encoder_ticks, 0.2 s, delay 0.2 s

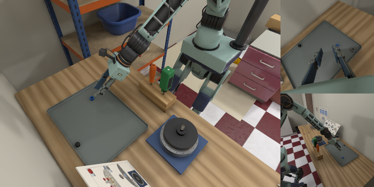R joints -15 35 -27 107 -34 6 -118, 653 -142 125, 54 -33 -77, -52 -85 0, 38. Torso joints 376. Base. Camera 874 339 697, -46 -45 -77, -72 69 2
1875,2449,1745,3271,1663,2114,705,38,376,0,0,2048

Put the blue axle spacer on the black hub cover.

1955,2525,1750,3244,1652,2043,705,38,376,0,0,2048
